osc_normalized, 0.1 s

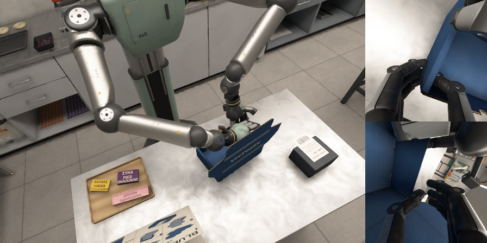R 593 159 110, 5 87 -49, -44 46 78, 4, tips 0 -12 145, 23 10 147, 0 10 147, -23 10 146. L 504 155 29, 34 2 -94, 37 -92 11, 7, tips 0 10 143, 23 -6 142, 0 -15 145, -23 -11 145. Base. Camera 896 -281 867, -56 24 -80, 52 85 -11

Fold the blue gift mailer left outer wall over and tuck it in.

[-0.042, 0.021, -0.002, 0.005, -0.003, -0.011, 0.95, 0.000, 0.000, 0.000, 0.000, 0.000, 0.000, 0.000, 0.000, 0.000, 0.000, 0.000, 0.000, -0.040, 0.007, 0.001, -0.001, -0.002, -0.009, 0.99, 0.000, 0.000, 0.000, 0.000, 0.000, 0.000, 0.000, 0.000, 0.000, 0.000, 0.000, 0.000, 0.000, 0.000, 0.000]
